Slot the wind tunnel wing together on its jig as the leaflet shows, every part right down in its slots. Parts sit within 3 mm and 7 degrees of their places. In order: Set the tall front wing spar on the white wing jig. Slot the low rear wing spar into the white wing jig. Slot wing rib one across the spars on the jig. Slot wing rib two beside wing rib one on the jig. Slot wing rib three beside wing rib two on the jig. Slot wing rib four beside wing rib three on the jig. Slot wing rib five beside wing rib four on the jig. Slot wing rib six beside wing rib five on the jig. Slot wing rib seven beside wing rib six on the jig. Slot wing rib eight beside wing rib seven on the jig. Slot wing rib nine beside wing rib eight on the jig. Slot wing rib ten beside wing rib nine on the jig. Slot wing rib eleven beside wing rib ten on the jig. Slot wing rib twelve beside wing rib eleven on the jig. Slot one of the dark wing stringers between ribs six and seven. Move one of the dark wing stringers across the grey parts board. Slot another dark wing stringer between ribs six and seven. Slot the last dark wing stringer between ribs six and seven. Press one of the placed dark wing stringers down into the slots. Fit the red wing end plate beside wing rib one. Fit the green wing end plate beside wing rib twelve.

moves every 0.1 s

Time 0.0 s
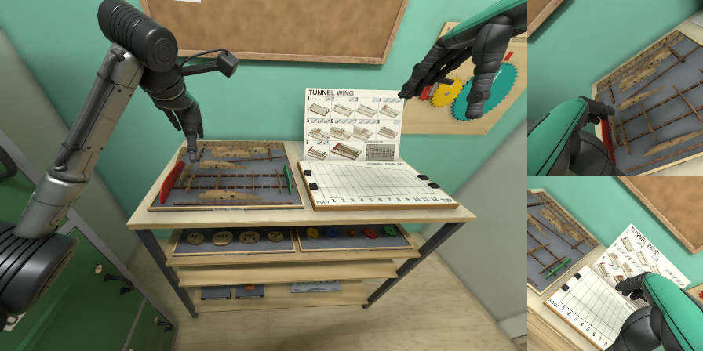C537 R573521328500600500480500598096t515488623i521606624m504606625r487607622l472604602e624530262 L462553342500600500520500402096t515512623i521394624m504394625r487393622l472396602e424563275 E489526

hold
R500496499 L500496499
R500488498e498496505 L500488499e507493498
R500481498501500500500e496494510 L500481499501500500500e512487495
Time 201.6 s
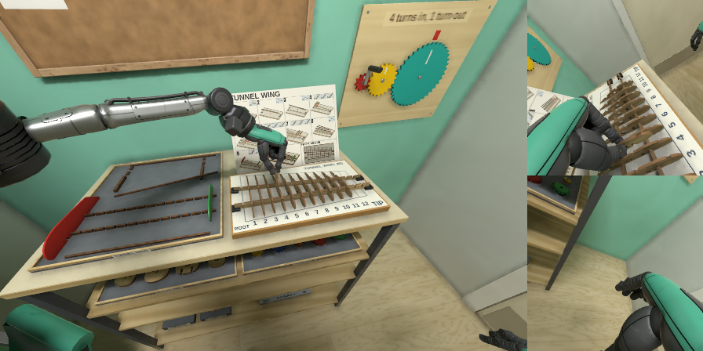C539 R621647255500600500525500597096t515488623i521606624m504606625r487607622l472604602e617539171 L505579347511599493404509474000t515462625i517448626m507456565r490458557l478459552e409528298 E515530

L556500509500499499500e547492522
L556499509499500499500e549495519
L556500509
L556500510
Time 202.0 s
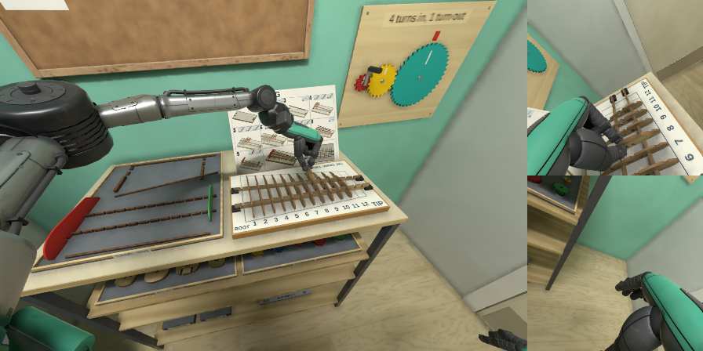C539 R621647255500600500525500597096t515488623i521606624m504606625r487607622l472604602e617540171 L531579351512599491404509474000t515462625i517448626m507456565r490458557l478459552e429526306 E515530

L556500510500499499500
L556499510499499499500e558505505
L556501510e561507500
L557501510500500500500e568510494
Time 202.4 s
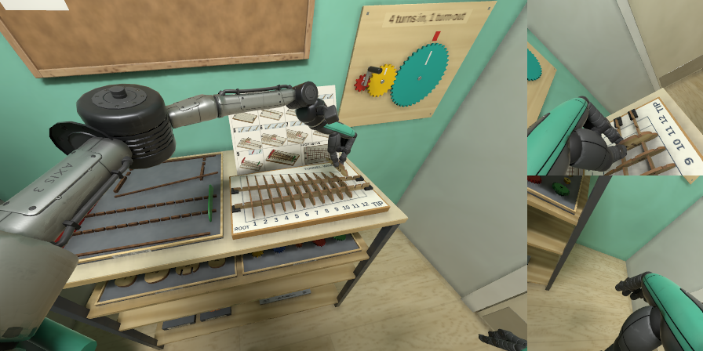C539 R621647255500600500525500597096t515488623i521606624m504606625r487607622l472604602e617540171 L554579355512599489404509474000t515462625i517448626m507456565r490458557l478459552e453529309 E515530

L549510508
L535523506
L518532505501499499500
L506530503
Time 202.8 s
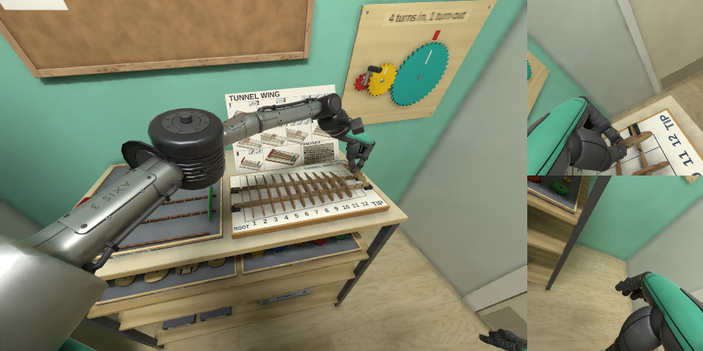C539 R621647255500600500525500597096t515488623i521606624m504606625r487607622l472604602e617540171 L567589357512599488404508473000t515462625i517448626m507456565r490458557l478459552e473537306 E515530

L500520502
L500509501
L500502501
hold
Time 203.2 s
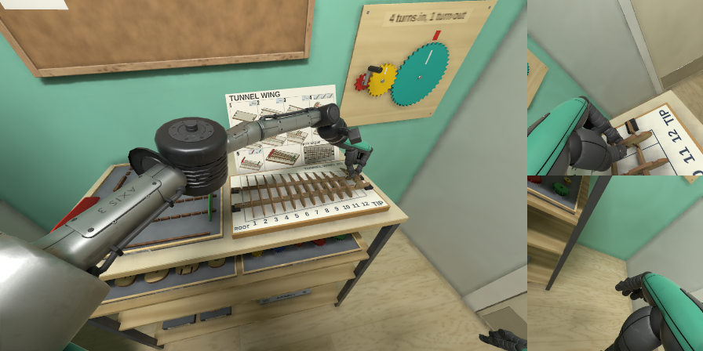C539 R621647255500600500525500597096t515488623i521606624m504606625r487607622l472604602e617540171 L567592357512599489404509473000t515462625i517448626m507456565r490458557l478459552e474540306 E515530

hold
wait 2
L501501500500500502500
L501502501499499505500
L502502501499499507500
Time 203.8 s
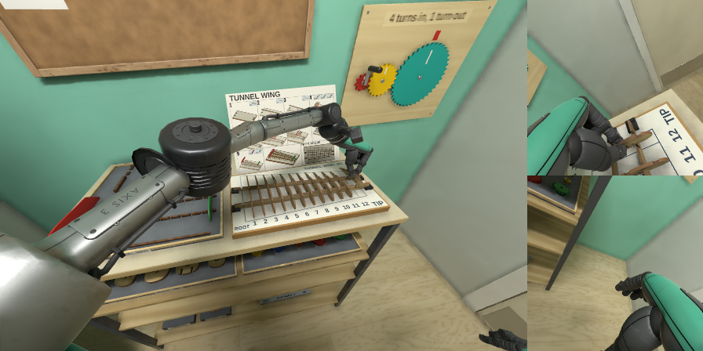C539 R621647255500600500525500597096t515488623i521606624m504606625r487607622l472604602e617540171 L567593358510599488404506473000t515462625i517448626m507456565r490458557l478459552e476540304 E515530

L502503501499499506500
L501504500499499504500
L500505500500499502500
L499505499503500501500e494504504
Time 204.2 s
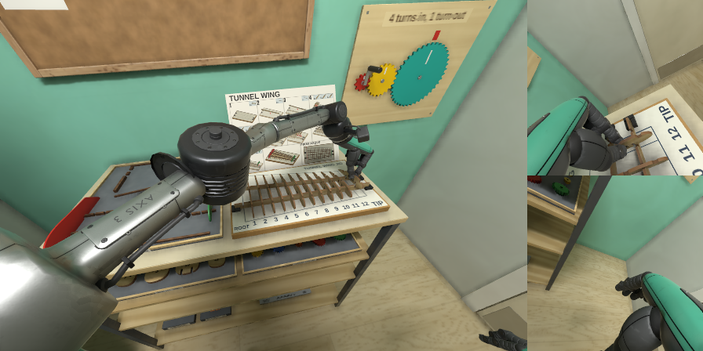C539 R621647255500600500525500597096t515488623i521606624m504606625r487607622l472604602e617540171 L567594358504599487404500471000t515462625i517448626m507456565r490458557l478459552e482541301 E515530

L500505498505500501500
L500504498506500501500
L500503497507500501500
L500503497507500501500e487500507
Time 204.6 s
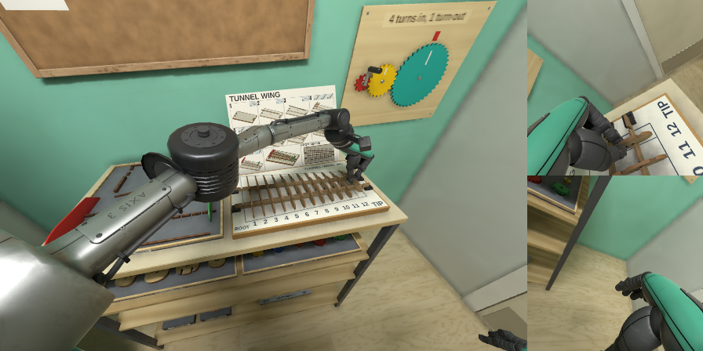C539 R621647255500600500525500597096t515488623i521606624m504606625r487607622l472604602e617540171 L567597357502600495404500472000t515462625i517448626m507456565r490458557l478459552e477541304 E515530

L500504498506500501500
L501505499
L500504499502500500500
L500505499
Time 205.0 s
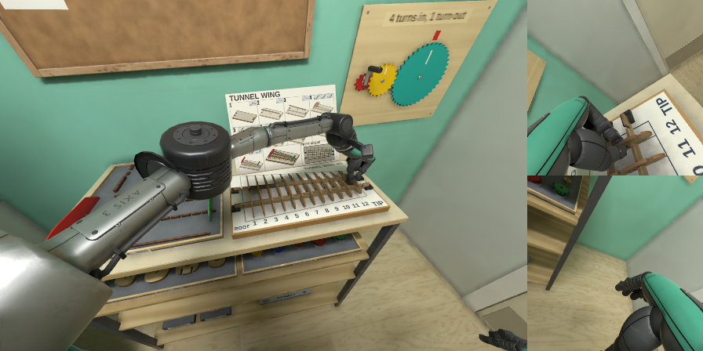C539 R621647255500600500525500597096t515488623i521606624m504606625r487607622l472604602e617540171 L568598357501600500404501471000t515462625i517448626m507456565r490458557l478459552e475541305 E515530

L500505500
hold
hold
L500500500
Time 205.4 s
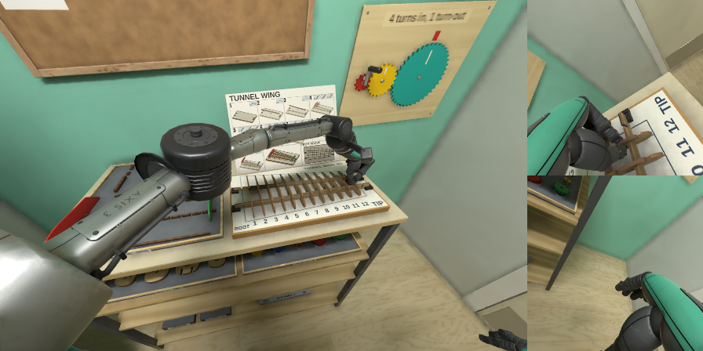C539 R621647255500600500525500597096t515488623i521606624m504606625r487607622l472604602e617540171 L568599357501600501404501471000t515462625i517448626m507456565r490458557l478459552e475542305 E515530

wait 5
Lt501492498i500503499
Lt500499500i500501500
Lt500501500i500499500
Lt500501500i500498501
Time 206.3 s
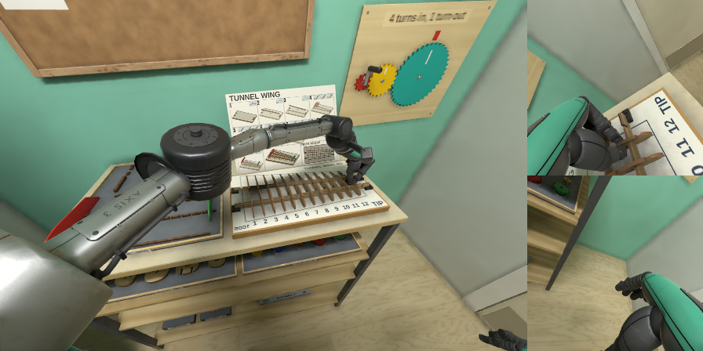C539 R621647255500600500525500597096t515488623i521606624m504606625r487607622l472604602e617540171 L568599357501600501404501472000t515464626i517448626m507456565r490458557l478459552e475542305 E515530

Lt500502500i500497501
Lt500502499
Lt500506499i499491500m500501503r500500502l500500502
Lt500504499m500501506r500501504l501502503
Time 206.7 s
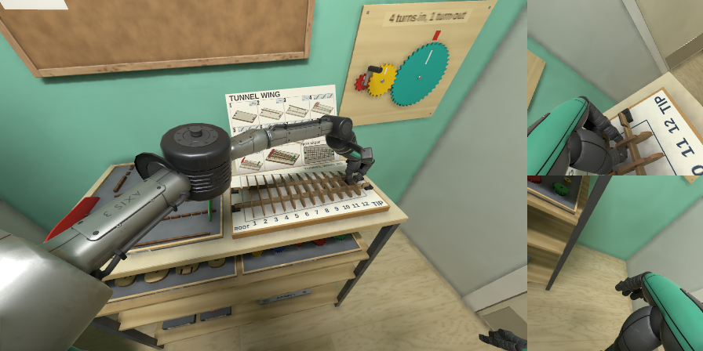C539 R621647255500600500525500597096t515488623i521606624m504606625r487607622l472604602e617540171 L568600357501600501404501472002t515467625i516444627m507456565r490458558l478459553e475542305 E515530

Lt500501500i499494499m500501507l501503503
Li499498499m500500502l501502503
Lt500498500m500500502r500500502l500501502
Lm499500502r500500502l500500502
Lr500500502
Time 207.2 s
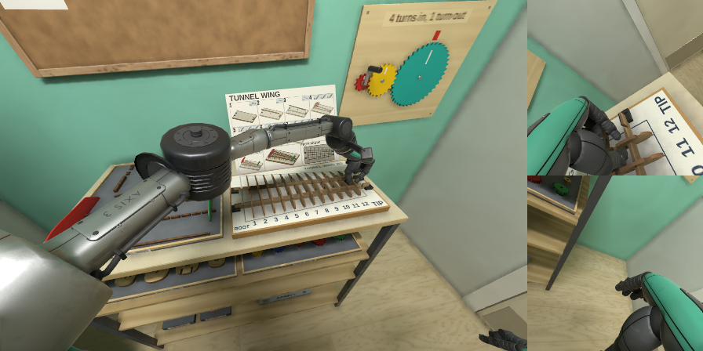C539 R621647255500600500525500597096t515488623i521606624m504606625r487607622l472604602e617540171 L568600357501600501404501472005t515467625i515439625m506457572r490459563l479462557e475542305 E515530

Lm500500502r500500502l500500502
L499496500r500500502
L499488500r500500502
L500479500l500499501
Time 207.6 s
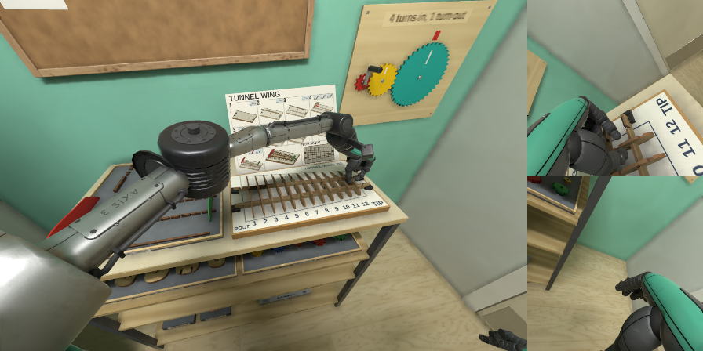C539 R621647255500600500525500597096t515488623i521606624m504606625r487607622l472604602e617540171 L568596357501600501404501471004t515467625i515439625m507457574r490459565l478462559e474541305 E515530

L500472499
L500470499
L499475500
L500483500
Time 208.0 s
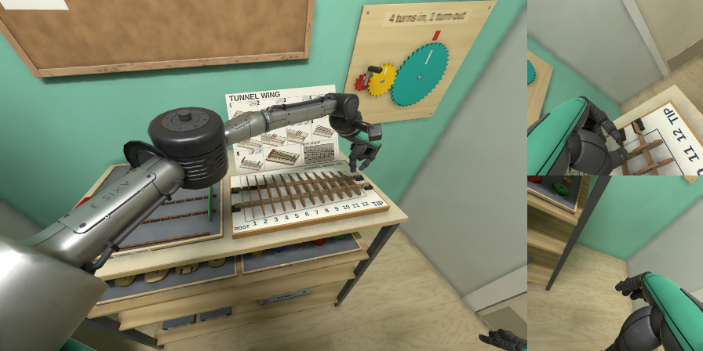C539 R621647255500600500525500597096t515488623i521606624m504606625r487607622l472604602e617540171 L567586357501600501404501472004t515467625i515439625m507457574r490459565l478461560e474536305 E515530

L500491500
hold
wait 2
Lt500503500i500496501
Lt500515503i499482503
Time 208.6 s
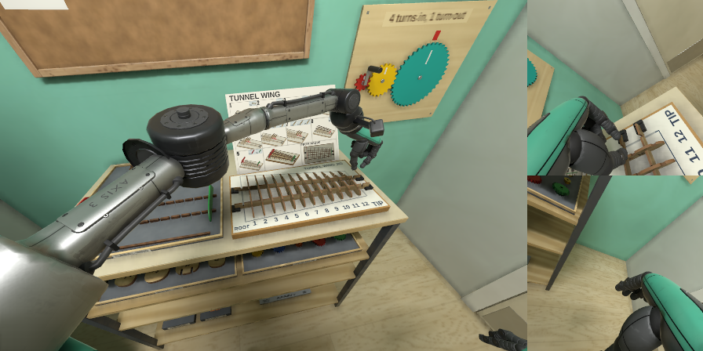C539 R621647255500600500525500597096t515488623i521606624m504606625r487607622l472604602e617540171 L568584357501600501404501472005t515468625i515438626m507457574r490459565l478461560e474535305 E515530

Lt500531502i499467501
Lt500539498i500462497
Lt501531496i501473496
Lt500518496i501486497
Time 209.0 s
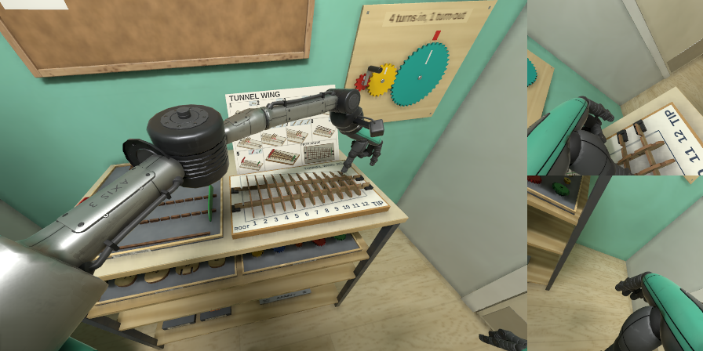C539 R621647255500600500525500597096t515488623i521606624m504606625r487607622l472604602e617540171 L568584357501600501404501472062t515505625i515399625m507457574r490459565l478461560e474535305 E515530

hold
hold
L488500501500496500500t500498500i500501500
L474500503501492499500t500492501i500506501e465488511
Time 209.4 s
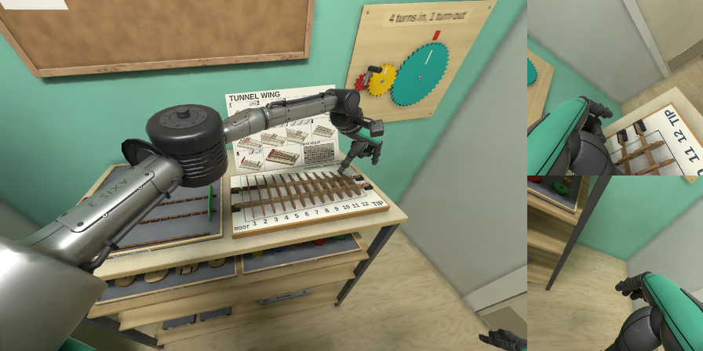C539 R621647255499600500525500597096t515488623i521606624m504606625r487607622l472604602e617540171 L566585357501600501405501470070t515512623i515396624m507457574r490459565l478461560e472535306 E515530

L460499504501489498500t500487501i500511501e450483512
L451499504501487498500t500487500i500510500e444481508
L446500504501485499500t500488494e443482503
L445500504501484499500t500488487i500507491e448482499
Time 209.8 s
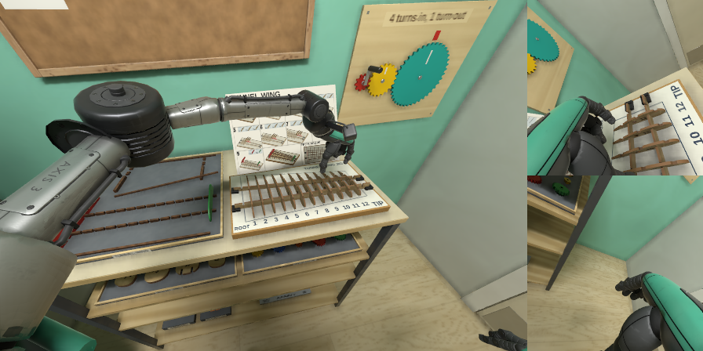C539 R621647255500600500525500597096t515488623i521606624m504606625r487607622l472604602e617540171 L548584359503600504412504453048t515496623i515410626m507457574r490459565l478461560e450527309 E515530

L445500504501484499500t501488484i500511484e449484494
L445500505501483499500t501491487i501511483e452486491
L445499505501483498500t501489493i501510489e455489489
L444500505500484499500t501490497i501510496e457494487
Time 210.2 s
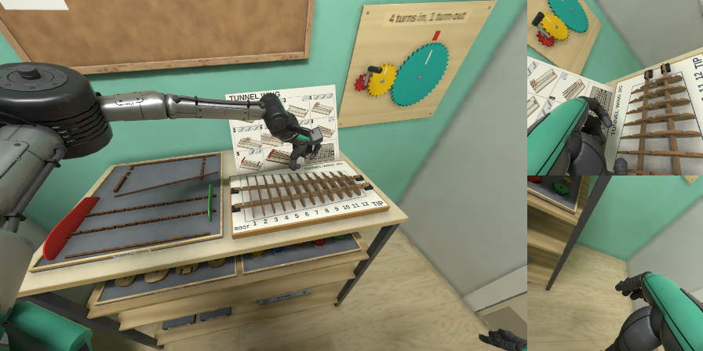C539 R621647255499600500525500597096t515488623i521606624m504606625r487607622l472604602e617540171 L525585360504600507426508433028t516482607i516423608m507457574r490459565l478461560e430522306 E515530

L444499505501484499500t501488499i501510499e458497485
L444500505501483499500t501492500i501511500e459500483
L444500505501483499500i501505500e461501481
L444499506501484499500t500497500i500504500
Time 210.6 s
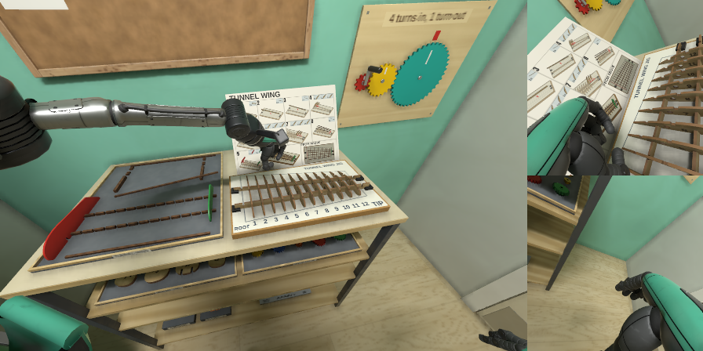C539 R621647255500600500525500597096t515488623i521606624m504606625r487607622l472604602e617540171 L502584362505599509444511418010t518471606i518435608m507457574r490459565l478461560e412521298 E515530

L444500506501484500500t499504500i500501500
L444500506501483500500t500503499i501504499m500500498r500500499l501500498
L445499505501483499500t500499500i500501500m500500501r500500501l501500500
L445499505501484499500e471510475
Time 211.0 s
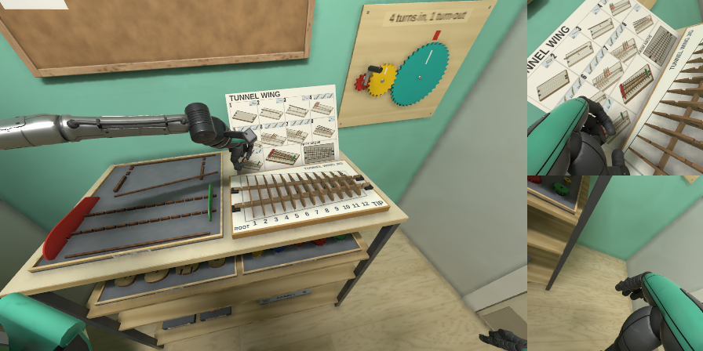C539 R621647255500600500525500597096t515488623i521606624m504606625r487607622l472604602e617540171 L479584363505599512465513407010t517473606i518438607m507457573r490459565l479461559e398526289 E515530

L444500505501484499500t500496501l500500501e474510475
L444500505501483499500t500499499i500502499m500499500r500500499e476513475
L445500505502483499500t500499500i500500501r500501500e479514475
L445500505502484499500t500499499i500502499r500500499
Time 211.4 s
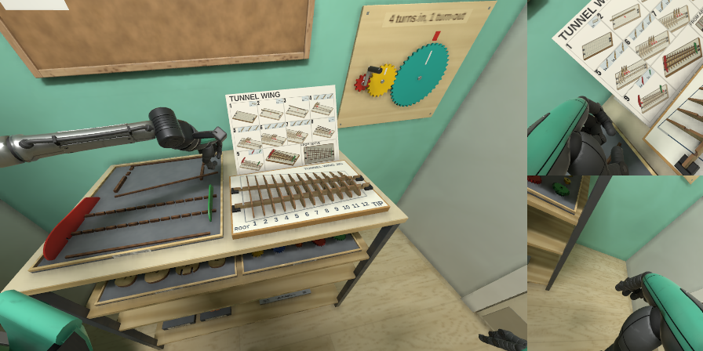C539 R621647255500600500525500597096t515488623i521606624m504606625r487607622l472604602e617540171 L456585365504599515488516402007t517469606i518438607m507456574r490460566l479461560e387531278 E515530

L445500505501484499500t500500501i500499501r500500501
L445500505501484499500
L445500505501483499500
L444499505501483499500
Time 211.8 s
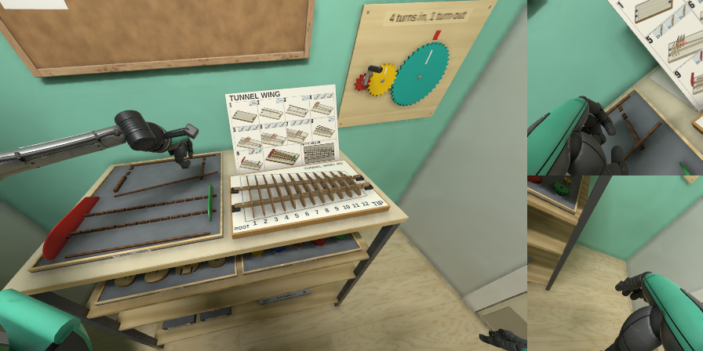C539 R621647255500600500525500597096t515488623i521606624m504606625r487607622l472604602e617540171 L433584367502598518511518402007t517469607i518437608m507456574r490460566l479461560e381537268 E515530

L445500505501483499500
L446502505502484499500
L455515504502487499500
L466529503501490499500
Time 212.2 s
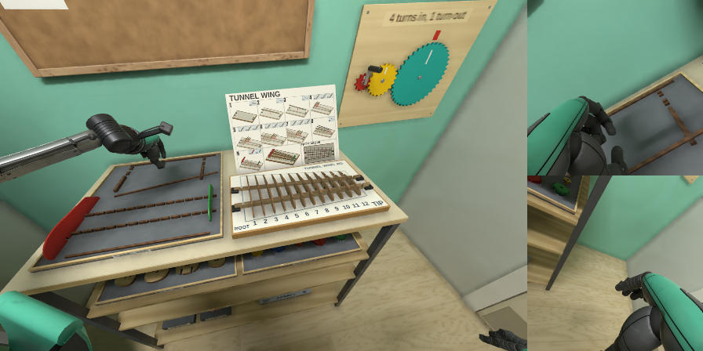C539 R621647255500600500525500597096t515488623i521606624m504606625r487607622l472604602e617540171 L412587369500598520533519407007t517469607i518437608m507456574r490460566l479461560e378541261 E515530

L482541502500494500500
L494544501
L500537500
L501526500
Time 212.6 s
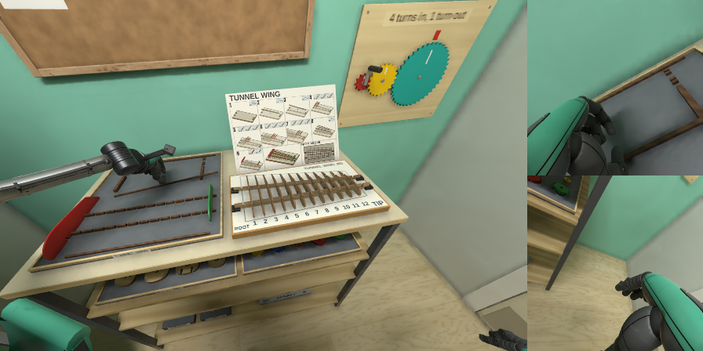C540 R621647255500600500525500597096t515488623i521606624m504606625r487607622l472604602e617540171 L407601369499598520537519409008t517469607i518437608m507456574r490460566l479461560e379542262 E515530

L501513500
hold
hold
hold
L500501500
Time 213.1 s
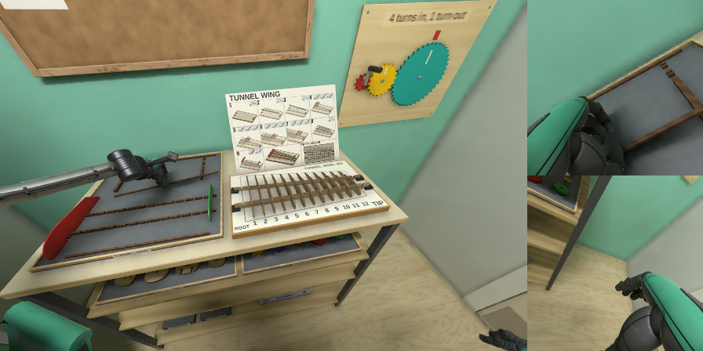C539 R621647255500600500525500597096t515488623i521606624m504606625r487607622l472604602e617540171 L407607369499598520537519409008t517469607i518437608m507456574r490460566l479461560e379542263 E515530

L500503500498500499500
L500505500497500499500
L500505500496501499500
L501505500496501500500
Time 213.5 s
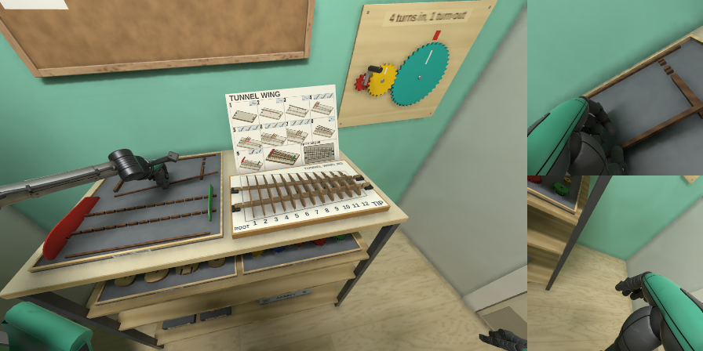C539 R621647255500600500525500597096t515488623i521606624m504606625r487607622l472604602e617540171 L407608369500599517537515408007t517469606i518437608m507456574r490460566l479461560e380542264 E515530

L500500500500500500500
L499499500501499500500
L499499500
Lt501500500
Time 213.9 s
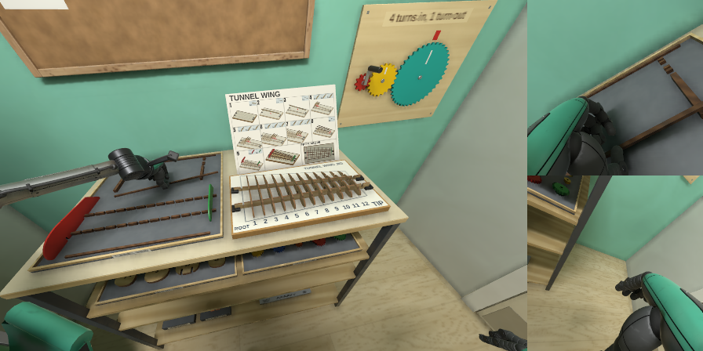C539 R621647255500600500525500597096t515488623i521606624m504606625r487607622l472604602e617540171 L407608369500599516538515409007t518469607i518437608m507456574r490460566l479461560e380542265 E515530

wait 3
Lt500498500i500502500
L500500500499500500500t499495500i500505500
Li500505500
Lt500497500i501506500
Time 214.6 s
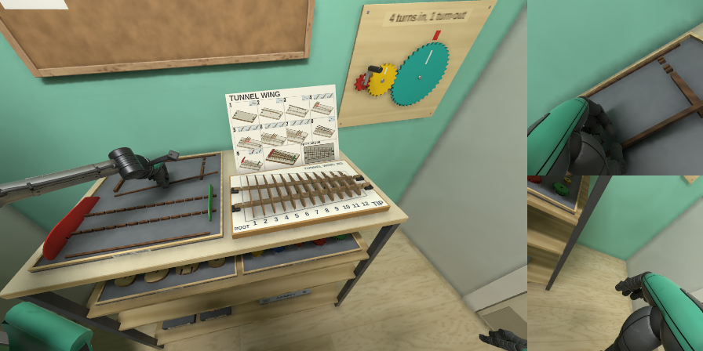C539 R621647255500600500525500597096t515488623i521606624m504606625r487607622l472604602e617540171 L407608369500599515538514408002t517465607i518441608m507456574r490460566l479461560e380542265 E515530

Li501506500
Lt501499500i501506500
Lt500498500i501505499
Lt500497500i500503499
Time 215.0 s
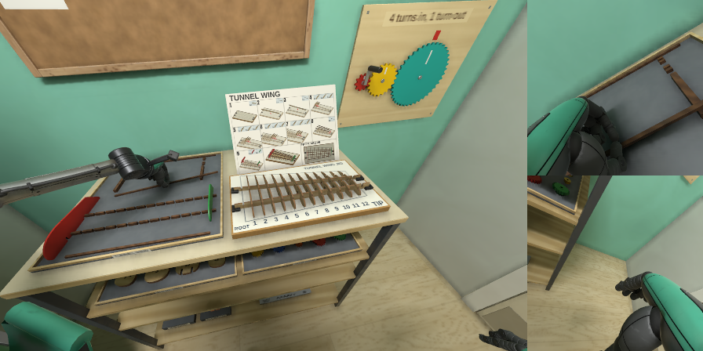C539 R621647255500600500525500597096t515488623i521606624m504606625r487607622l472604602e617540171 L407608369500599515538514408000t518463607i519448608m507456574r490460566l479461560e380542265 E515530

Lt500497500
Lt500496500
Lt500495500
Lt500499499i500502499r500500499
Lt500498498i501503498m500500498r500500497l500500498
Lr500500498
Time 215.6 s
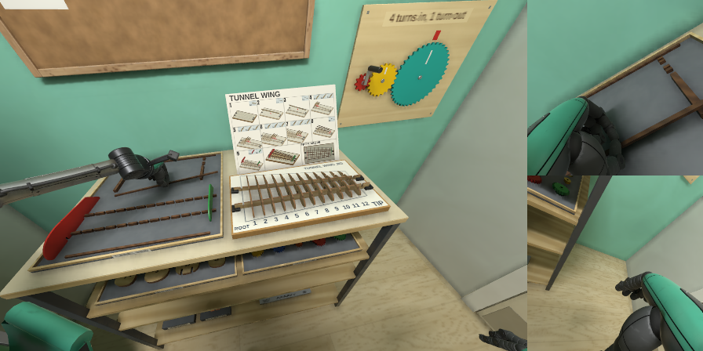C539 R621647255500600500525500597096t515488623i521606624m504606625r487607622l472604602e617540171 L407608369500599515538514408000t518460606i519449608m507456573r490460565l479461559e380542265 E515530

L500500500499501500500t500500499i500500499
L500500500497501500500t500504500i499494500m499501500r500500501l501500500
L501500500496500499500t500508500i498490500m499500502r500500502l500500502
L501500500496500499500t500508501i499490501
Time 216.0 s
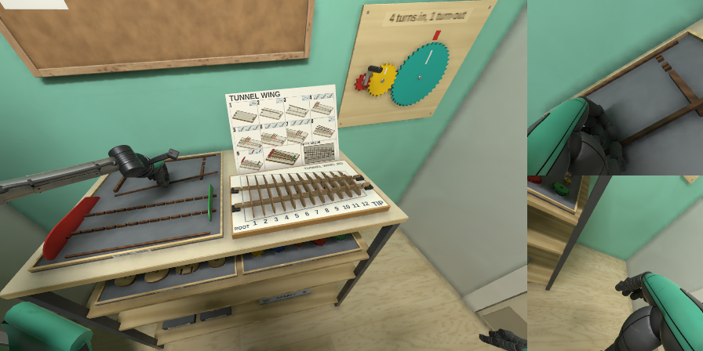C539 R621647255500600500525500597096t515488623i521606624m504606625r487607622l472604602e617540171 L407608369501599511537510408001t517465606i518442607m506456573r490460566l479461559e380541266 E515530

L500500500496500500500t500505500l500500501
L500500500496501500500
L500503500t500501500
L500505500
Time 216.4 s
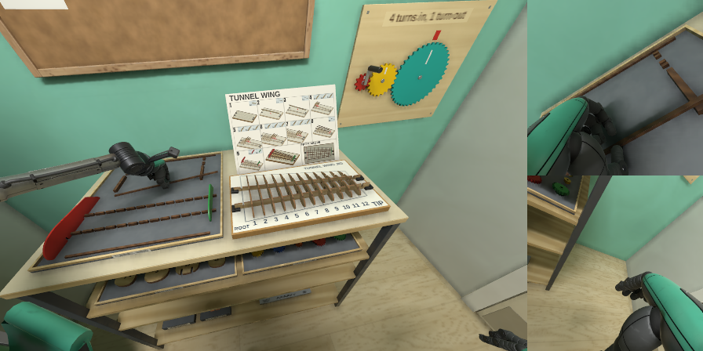C539 R621647255500600500525500597096t515488623i521606624m504606625r487607622l472604602e617540171 L407609369501600507536506407007t517469606i518438608m506456574r490460566l479461560e381541267 E515530

L500507500
L500507500
L500505500
hold
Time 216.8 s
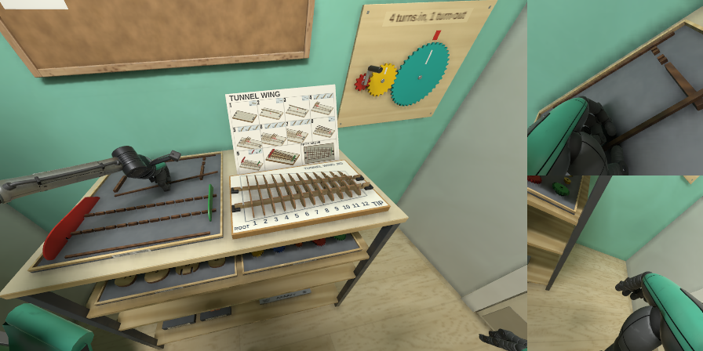C539 R621647255500600500525500597096t515488623i521606624m504606625r487607622l472604602e617540171 L407612369501600507536506407007t517469606i518438608m506456574r490460566l479461560e381541268 E515530

hold
Lt500498500i500502500
Lt500495500i500505500
Li500505500
Li500506500
Lt500498500i501506500
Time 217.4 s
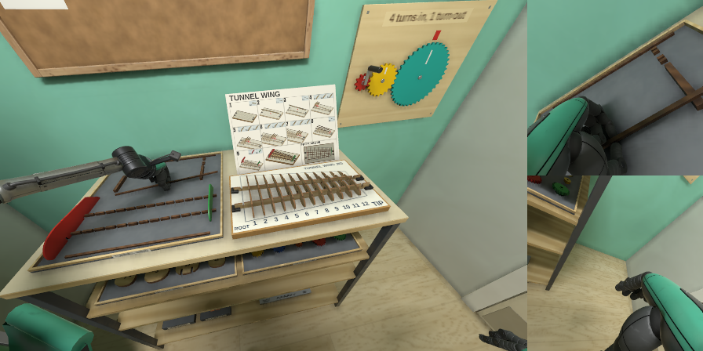C539 R621647255500600500525500597096t515488623i521606624m504606625r487607622l472604602e617540171 L407612369501600507536506407000t517464606i518442608m506456574r490460566l479461560e381541268 E515530

Li501506499
Lt500498500i501505499
Lt500501499i500502498
Lt501498498i501503498m500500497r500500497l500500498
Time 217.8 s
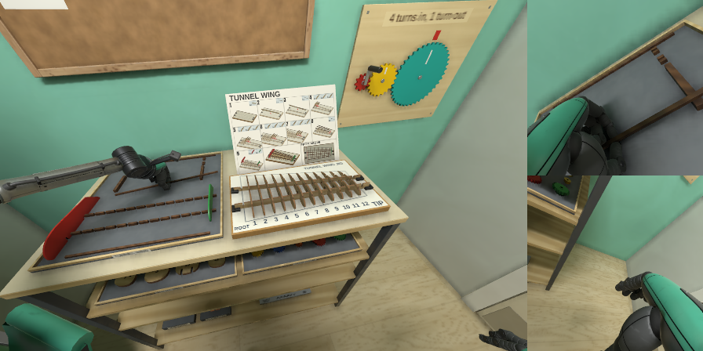C539 R621647255500600500525500597096t515488623i521606624m504606625r487607622l472604602e617540171 L407612369501600507536506407000t517464607i519446609m506456574r490460566l479461560e381541268 E515530

Ll501500497
Lt501496498i501504498m500500497
Lm500500497r500500497l501499497
Lm500500497
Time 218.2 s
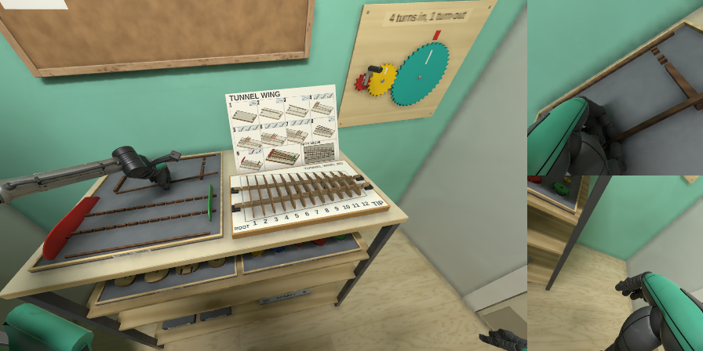C539 R621647255500600500525500597096t515488623i521606624m504606625r487607622l472604602e617540171 L407612369501600507536506407000t518464606i520447608m506456570r490460563l479461556e381541268 E515530

L500499500m501500497r500500497l500500498
L500491500i500503499m501500497r500500497l500500498
L500480500
L500466500m500500497r499499498l500499498
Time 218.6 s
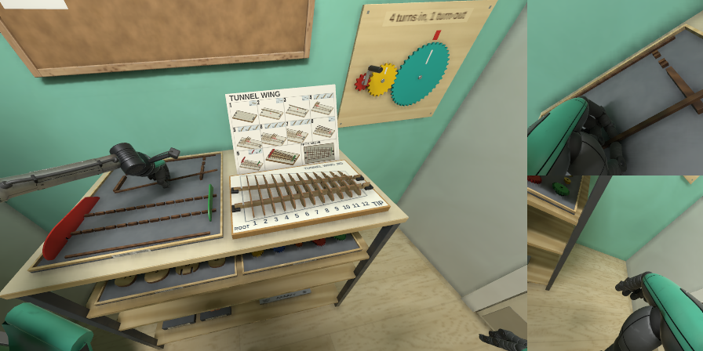C540 R621647255500600500525500597096t515488623i521606624m504606625r487607622l472604602e617540171 L407608369501600507536506407000t518464606i519447608m507456567r491460559l479460554e381541267 E515530

L500456499
L501449499
L502447500t500496499i500504498r500499499l500499499
L517457500499500500500
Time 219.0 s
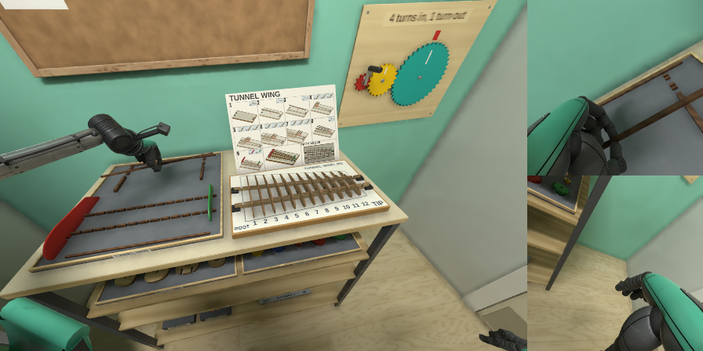C539 R621647255500600500525500597096t515488623i521606624m504606625r487607622l472604602e617540171 L408588369501600507536506407000t518464606i519447608m507456564r490459558l478459552e380540265 E515530

L535471499498501501500
L549486499498502502500
L554495499499503502500
L555500498499503501500e516486526
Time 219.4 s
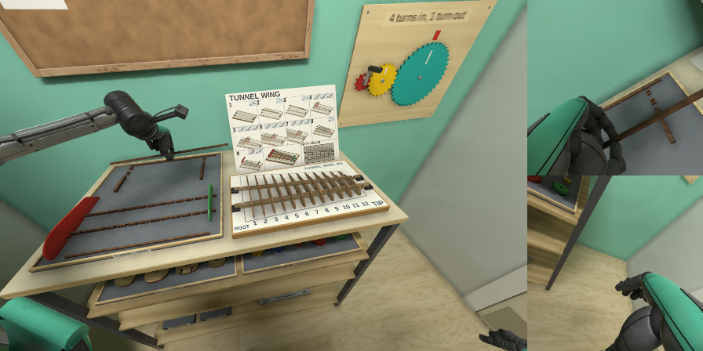C539 R621647255500600500525500597096t515488623i521606624m504606625r487607622l472604602e617540171 L425581368500600506534505406000t517464606i519447608m507456564r490458558l478458552e384536273 E515530

L555500498499503501500e520485528
L555499498499503501500e523484529
L555501498498503501500e527486528
L556500498499502501500e530486529
